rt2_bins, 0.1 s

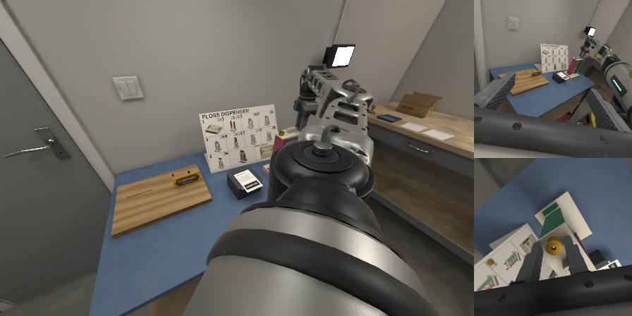R 84 -791 243, 0 0 -100, -49 87 0, 33. L 375 247 496, 7 -98 -16, -99 -8 7, 110. Base. Head -66 37. Camera 76 -79 556, 33 -73 -60, -91 -41 0

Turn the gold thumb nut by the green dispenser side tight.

0 128 128 128 129 127 170 179 128 128 128 128 128 128 0 128 128 128 128 128
